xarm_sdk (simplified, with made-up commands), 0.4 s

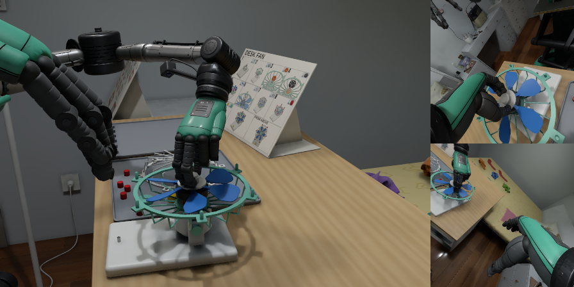R 420 -238 322, 0 0 -100, 91 42 0, 96, tips 15 -12 123, 21 106 124, 4 106 125, -13 107 122, -28 104 102. L 522 140 145, -1 0 -100, 32 95 0, 30, tips 16 -25 124, 24 -71 125, 6 -70 126, -10 -41 58, -22 -41 52. Base. Camera 574 -510 442, -2 94 -34, 100 2 -1
right.set_servo_cartesian([419.6, -238.2, 321.8, -180.0, 0.1, 114.6])
right.set_gripper_position(850)
right.move_thumb(15.0, -12.1, 123.1)
right.move_index(21.1, 105.7, 124.2)
right.move_middle(4.0, 106.4, 125.3)
right.move_ring(-12.5, 106.7, 121.6)
right.move_little(-28.1, 104.4, 102.2)
left.set_servo_cartesian([522.4, 140.3, 145.1, 179.9, -0.5, 161.1])
left.set_gripper_position(264)
left.move_thumb(16.5, -25.3, 124.1)
left.move_index(23.6, -70.5, 125.3)
left.move_middle(5.7, -69.7, 125.6)
left.move_ring(-10.3, -41.3, 58.0)
left.move_little(-21.9, -40.7, 52.5)
base.move(0.0, 0.0, 0.0)

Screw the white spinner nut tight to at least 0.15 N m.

right.set_servo_cartesian([419.6, -239.3, 321.7, -180.0, 0.1, 114.6])
right.move_thumb(14.9, -12.0, 123.1)
right.move_index(21.1, 105.6, 124.3)
right.move_ring(-12.6, 106.7, 121.6)
left.set_servo_cartesian([521.0, 139.9, 145.6, 180.0, -0.1, 210.8])
left.set_gripper_position(317)
left.move_thumb(15.9, -22.2, 124.1)
left.move_index(23.7, -72.0, 125.3)
left.move_middle(5.8, -72.5, 125.6)
left.move_ring(-10.3, -40.0, 64.9)
left.move_little(-20.9, -38.7, 57.6)
base.move(-0.1, -0.3, 0.0)
